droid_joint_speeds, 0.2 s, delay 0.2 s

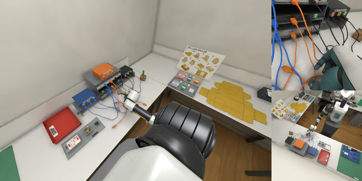R joints -9 23 106 0 -59 69, 433 -375 85, 29 24 -93, 65 -76 0, 14, tips 15 27 124, 15 67 126, 7 43 75, -10 40 66, -21 39 59. Torso joints 448. Base. Head -50 48. Camera 41 -64 748, 43 -51 -75, -77 -64 0

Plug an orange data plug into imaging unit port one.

[-0.23, 0.63, 0.08, 0.76, 0.38, -0.32, 0.86, 0.000, 0.000, 0.000, 0.000, 0.000, 0.000, 0.000, 0.000, 0.000, 0.000, 0.000, 0.000, 0.000, 0.000, 0.000, 0.000, 0.000, 0.000, 0.00, 0.00, 0.00]
